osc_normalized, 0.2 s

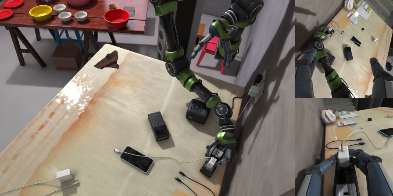R 743 -226 841, 49 -76 -42, -84 -54 -1, 18, tips 0 -18 145, 12 17 145, -12 17 146. L 472 -175 1194, 41 -41 -82, -33 -90 29, 126, tips 0 75 145, 12 -74 147, -12 -74 147. Base. Camera 984 -632 1752, -58 22 -78, 34 94 1

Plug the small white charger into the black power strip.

[0.012, -0.006, 0.003, 0.000, 0.000, 0.000, 0.96, 0.000, 0.000, 0.000, 0.000, 0.000, 0.000, 0.000, 0.000, 0.000, 0.000, 0.000, 0.000, 0.000, 0.000, 0.000, -1.00, 0.000, 0.000, 0.000, 0.000, 0.000, 0.000, 0.000, 0.000, 0.000, 0.000, 0.000, 0.000]
